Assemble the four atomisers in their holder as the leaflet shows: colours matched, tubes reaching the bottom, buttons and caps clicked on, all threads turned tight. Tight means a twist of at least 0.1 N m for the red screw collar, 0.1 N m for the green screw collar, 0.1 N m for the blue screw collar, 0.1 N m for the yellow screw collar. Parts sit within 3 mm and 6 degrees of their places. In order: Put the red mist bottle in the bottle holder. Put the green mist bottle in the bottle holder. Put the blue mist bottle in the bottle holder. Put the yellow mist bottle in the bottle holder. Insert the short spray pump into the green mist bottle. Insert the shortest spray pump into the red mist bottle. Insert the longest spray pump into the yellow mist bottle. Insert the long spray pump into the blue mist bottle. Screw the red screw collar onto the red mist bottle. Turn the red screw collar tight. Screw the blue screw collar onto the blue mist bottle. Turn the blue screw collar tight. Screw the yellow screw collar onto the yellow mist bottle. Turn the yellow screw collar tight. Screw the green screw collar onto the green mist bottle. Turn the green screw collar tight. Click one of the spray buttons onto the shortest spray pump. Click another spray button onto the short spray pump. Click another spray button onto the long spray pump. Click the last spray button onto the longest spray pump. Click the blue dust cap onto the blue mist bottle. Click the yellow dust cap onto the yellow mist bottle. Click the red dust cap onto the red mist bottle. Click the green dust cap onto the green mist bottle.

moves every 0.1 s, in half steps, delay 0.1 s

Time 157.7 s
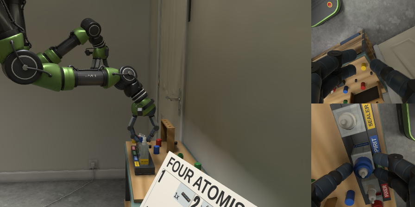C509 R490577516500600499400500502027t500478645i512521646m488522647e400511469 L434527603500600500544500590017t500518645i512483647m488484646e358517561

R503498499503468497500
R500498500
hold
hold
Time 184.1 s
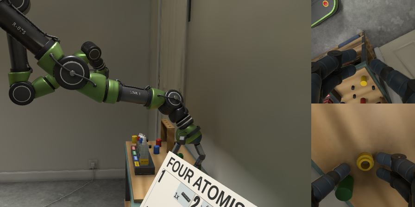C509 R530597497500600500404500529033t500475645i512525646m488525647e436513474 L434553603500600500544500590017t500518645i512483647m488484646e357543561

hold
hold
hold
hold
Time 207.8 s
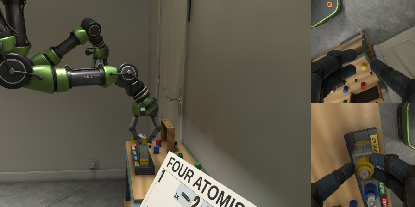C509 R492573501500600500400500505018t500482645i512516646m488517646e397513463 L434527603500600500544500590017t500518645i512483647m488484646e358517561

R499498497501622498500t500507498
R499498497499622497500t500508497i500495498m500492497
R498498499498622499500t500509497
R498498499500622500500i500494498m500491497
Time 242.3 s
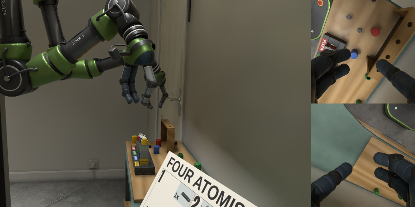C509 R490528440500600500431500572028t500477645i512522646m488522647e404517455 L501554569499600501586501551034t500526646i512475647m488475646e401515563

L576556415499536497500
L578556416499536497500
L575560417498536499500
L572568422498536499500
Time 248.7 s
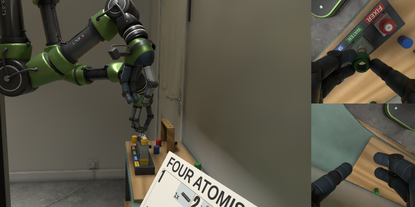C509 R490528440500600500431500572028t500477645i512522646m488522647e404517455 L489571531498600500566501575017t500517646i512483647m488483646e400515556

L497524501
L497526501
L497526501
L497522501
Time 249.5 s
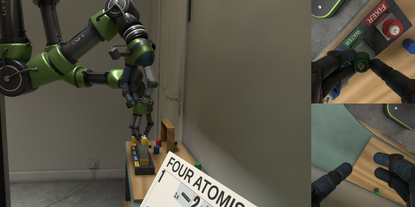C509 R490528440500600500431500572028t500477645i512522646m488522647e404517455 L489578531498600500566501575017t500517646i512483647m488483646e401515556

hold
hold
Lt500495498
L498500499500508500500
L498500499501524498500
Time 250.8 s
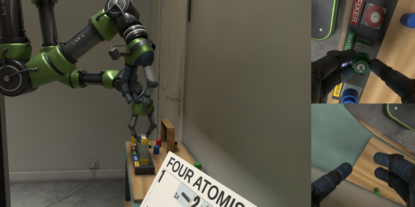C509 R490528440500600500431500572028t500477645i512522646m488522647e404517455 L489579531500600500594500533016t500516645i512483647m488483646e393516560

L497502501499580497500t500492497m500505498
L499502502499550497500
hold
hold
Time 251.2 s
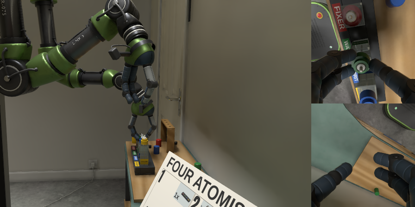C509 R490528440500600500431500572028t500477645i512522646m488522647e404517455 L489579531500600500599500486016t500516645i512483647m488483646e390517562

Lt500492497m500506498
Lt500491497i500510497
Lt500493498i500507498m500505499
Lt500498499i500503499m500502499
Lt500501500i500499500m500499500
Lt500502500i500498500m500498500
Lt500503500i500497500m500497500
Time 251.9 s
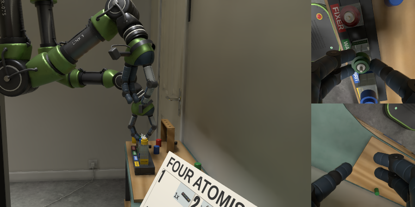C509 R490528440500600500431500572028t500477645i512522646m488522647e404517455 L489579531500600500599500484018t500517645i512481647m488482646e390517562

Lt500503500i500497500m500497500
hold
hold
L496498499500494500500t500501500
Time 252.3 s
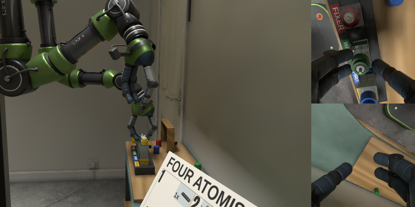C509 R490528440500600500431500572028t500477645i512522646m488522647e404517455 L489579531500600500599500484024t500520645i512479647m488479646e390517562

L496500501500460500500t500502500
L496502501500422500500
L497502503500390500500
L499500502501374498500
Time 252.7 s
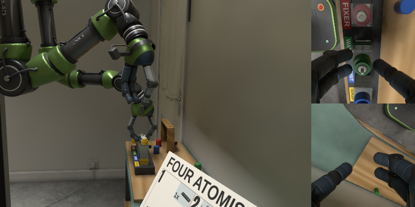C509 R490528440500600500431500572028t500477645i512522646m488522647e404517455 L488580531499600500599501512027t500522645i512478647m488479646e391517562

L502498501501366498500
L499500502501364498500
L497500501503364499500
L497498501502366501500
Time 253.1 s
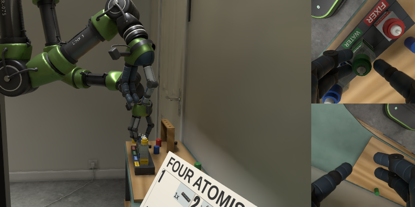C509 R490528440500600500431500572028t500477645i512522646m488522647e404517455 L488580531500600499562501579027t500522645i512478647m488479646e399516557

L497498501502366501500
L497498501499368502500
L495498503501402503500
L495496503501444503500
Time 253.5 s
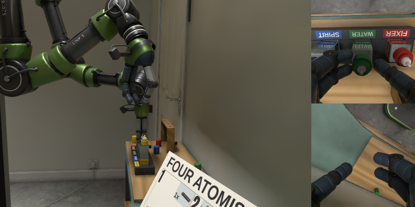C509 R490528440500600500431500572028t500477645i512522646m488522647e404517455 L488580531501600500488501599027t500522645i512478647m488479646e411512551

hold
L497498501
hold
hold
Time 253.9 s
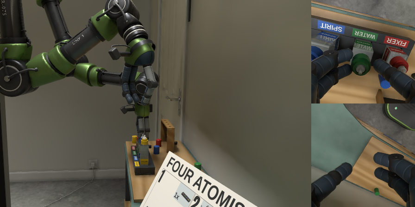C509 R490528440500600500431500572028t500477645i512522646m488522647e404517455 L488580531500600500472500596027t500522645i512478647m488479646e415511550

hold
hold
L498500499
hold
hold
L498498499
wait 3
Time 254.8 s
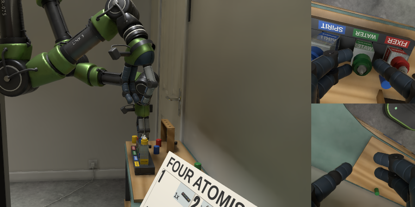C509 R490528440500600500431500572028t500477645i512522646m488522647e404517455 L488580531500600500472500596027t500522645i512478647m488479646e415510550

Lt500496501i500506500m500504501
hold
Lt500496500m500505500
Lt500497499i500503499m500503499
Lt500494497i500505498m500504498
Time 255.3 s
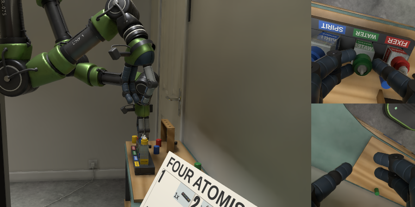C509 R490528440500600500431500572028t500477645i512522646m488522647e404517455 L488580531500600500472500596020t500519646i512482647m488482647e415510550

hold
L497498501500514500500t500494498i500505498m500504499
L499498502500548500500t500494498i500506498m500504499
L499500502500582500500m500505498
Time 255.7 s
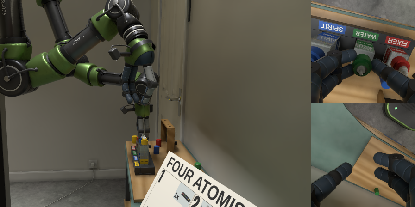C509 R490528440500600500431500572028t500477645i512522646m488522647e404517455 L488580531500600500474500597017t500518645i512483647m488483646e415510550

L499500502500604500500t500493498
L497500501500610500500i500507498m500505498
L497498501501612498500t500491497i500508497m500506498
L497498501501612498500
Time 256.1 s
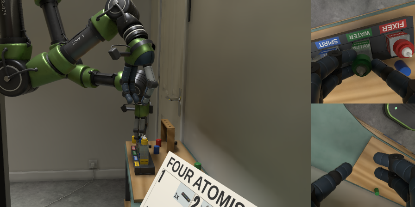C509 R490528440500600500431500572028t500477645i512522646m488522647e404517455 L488580531499600500528500596017t500518645i512483646m488484646e407513553

L499498502501612498500t500491497i500508497
L500498500501612498500
L500500500499610497500
L498500499498610499500
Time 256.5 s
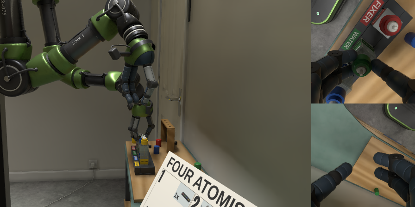C509 R490528440500600500431500572028t500477645i512522646m488522647e404517455 L488580531499600500581500558016t500517645i512484646m488484646e397516558

L497498501498610499500
L500498500499598497500
L499498502499564496500
hold
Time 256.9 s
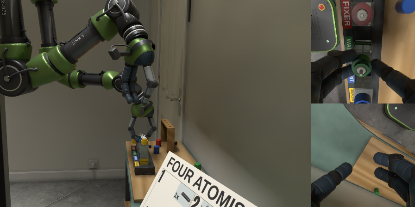C509 R490528440500600500431500572028t500477645i512522646m488522647e404517455 L488581531499600500600501497016t500517645i512484646m488484646e391517562

hold
L498498499500502500500
hold
Lt500492498i500507498
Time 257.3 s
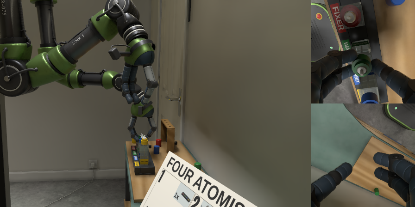C509 R490528440500600500431500572028t500477645i512522646m488522647e404517455 L488580531501600500599500484016t500517645i512484646m488484646e390517562

Lt500497499i500503499m500502499
Lt500501500i500499500m500499500
Lt500502500i500498500m500498500
Lt500503500i500497500m500497500
hold
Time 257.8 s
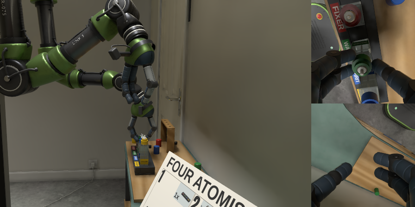C509 R490528440500600500431500572028t500477645i512522646m488522647e404517455 L489580531500600500599500484020t500519645i512482646m488482646e390517562

Lt500501500
L497500501
L497500501500498500500
L497500503500468500500
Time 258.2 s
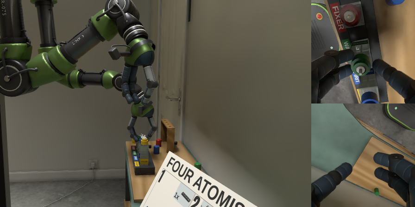C509 R490528440500600500431500572028t500477645i512522646m488522647e404517455 L489580531500600500599500484024t500521645i512480646m488480646e390517562

L497500503500428500500
L497498501500394500500i500499500
L500496500501376498500t500501500m500499500
L502496501501368498500i500499500
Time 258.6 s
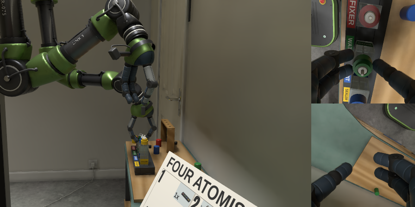C509 R490528440500600500431500572028t500477645i512522646m488522647e404517455 L488581531499600500596501526024t500521645i512480646m488480646e392517561

L501496503501366498500
L499496502503364499500t500501500m500499500
L497496501502364501500
L496498501502364501500
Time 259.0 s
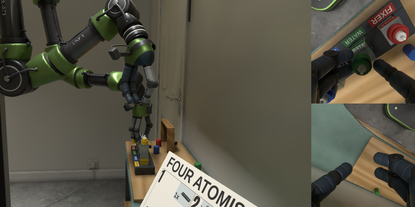C509 R490528440500600500431500572028t500477645i512522646m488522647e404517455 L488581531501600499548500588026t500522645i512479646m488479646e401515556

L496498501499366502500
L497498501501394503500
L497496501501438503500
L497498501501474503500
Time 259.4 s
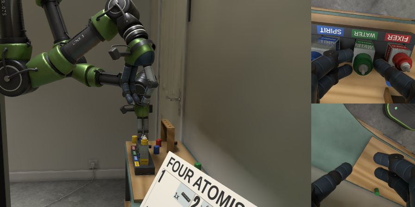C509 R490528440500600500431500572028t500477645i512522646m488522647e404517455 L488580531501600500479500598027t500523645i512479646m488479646e413511550

hold
hold
L497498501
Lt500496500i500505500m500504500
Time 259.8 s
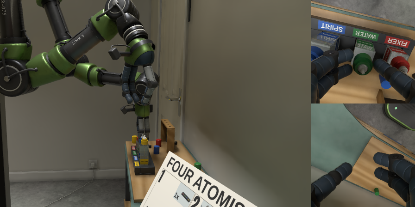C509 R490528440500600500431500572028t500477645i512522646m488522647e404517455 L488580531500600501473500596027t500523645i512479646m488479646e415510550

hold
Lt500496500i500505500
Lt500499500i500501500m500499500
Lt500496499i500503499m500501500
Lt500493497i500506498m500504499
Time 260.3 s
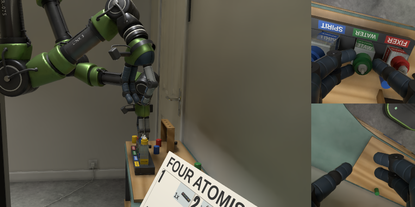C509 R490528440500600500431500572028t500477645i512522646m488522647e404517455 L488580531500600500473500596020t500520645i512482647m488482646e415510550

L497500501500508500500t500491496i500507497m500506498
L497500501500540500500t500491497i500509497m500506498
L498498499498576499500
L497498501500600500500t500495499i500507498m500503499
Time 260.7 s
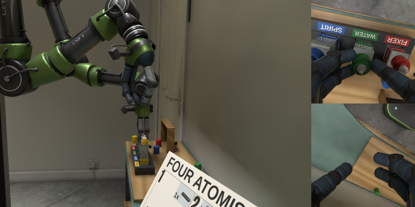C509 R490528440500600500431500572028t500477645i512522646m488522647e404517455 L488580531500600500479500598017t500517644i512483646m488484645e414511550

L499498502501610498500
L499500502501612498500t500494498i500508497m500504499
L499500502501612498500t500492497i500509497
L498498499501612498500t500491497m500505499
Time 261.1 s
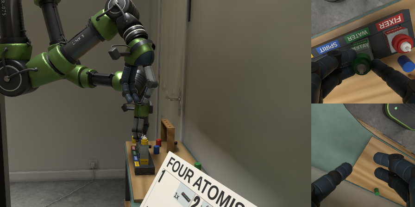C509 R490528440500600500431500572028t500477645i512522646m488522647e404517455 L488580531500600500540500592017t500518645i512483646m488484645e405514554

L498498499501612498500i500509497
L498498499501612498500
L499500502498610499500
L499500502498610499500
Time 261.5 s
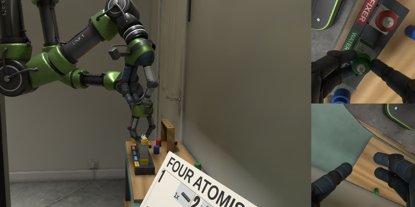C509 R490528440500600500431500572028t500477645i512522646m488522647e404517455 L488580531499600501589500546016t500517645i512483646m488484646e395516559

L500498500499602497500
L500498500499572496500
hold
Lt500495499i500507498m500503499
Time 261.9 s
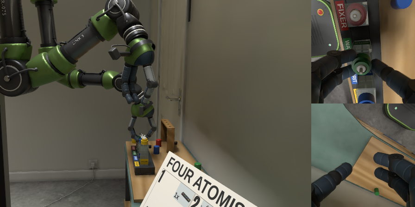C509 R490528440500600500431500572028t500477645i512522646m488522647e404517455 L488581531499600500600501494016t500517645i512483646m488484646e390517562

hold
hold
Lt500494498m500502499
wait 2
L495500503
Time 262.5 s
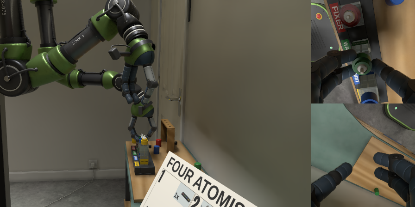C509 R490528440500600500431500572028t500477645i512522646m488522647e404517455 L489580531501600500599499484017t500518645i512483646m488484646e390517562

hold
hold
hold
Lt500496499i500505499
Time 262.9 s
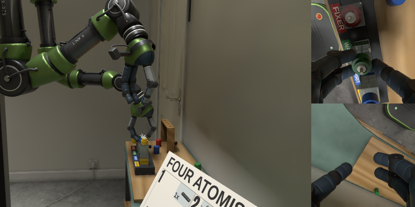C509 R490528440500600500431500572028t500477645i512522646m488522647e404517455 L488581531501600500599499484017t500518645i512483646m488484646e389517562

Lt500499500i500501500m500501500
Lt500501500i500499500m500499500
Lt500502500i500498500m500497500
Lt500503500i500497500m500497500
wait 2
Lm500499500
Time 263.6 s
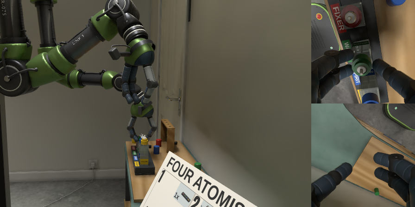C509 R490528440500600500431500572028t500477645i512522646m488522647e404517455 L488581531501600500599499484024t500522645i512479647m488481646e389517562

L498498499500492500500t500501500
L497498501499458502500i500499500m500498501
L497498501499420502500
L499498502500390500500
L499498502501376498500
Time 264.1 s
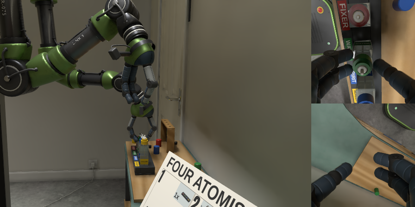C509 R490528440500600500431500572028t500477645i512522646m488522647e404517455 L488581531499600500600501505026t500522645i512478647m488479647e391517562

L500496500501368498500
L499496502503366499500
L499496502503364499500
L497498501502366501500
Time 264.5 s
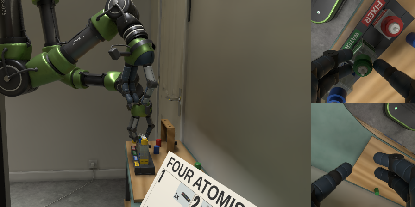C509 R490528440500600500431500572028t500477645i512522646m488522647e404517455 L488581531500600499569501572027t500522645i512478647m488479647e399516557

L497498501502366501500
L497498501501368503500
L497496501501402503500
L497496501501444503500
